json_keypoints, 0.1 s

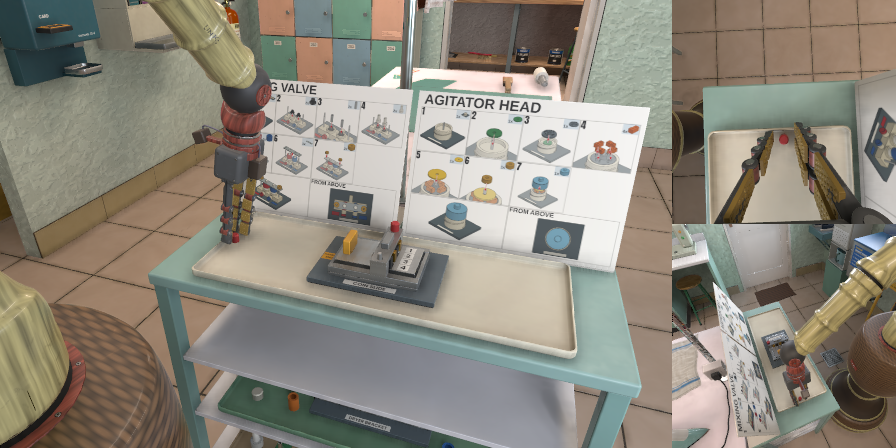R 533 129 34, -4 20 -98, 98 17 0, 33. Camera -83 -461 494, 76 44 -48, 50 -86 -1
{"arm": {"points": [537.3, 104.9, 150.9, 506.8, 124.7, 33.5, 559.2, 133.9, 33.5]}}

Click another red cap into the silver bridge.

{"arm": {"points": [537.3, 105.0, 150.5, 522.8, 127.5, 33.0, 542.9, 131.1, 33.0]}}
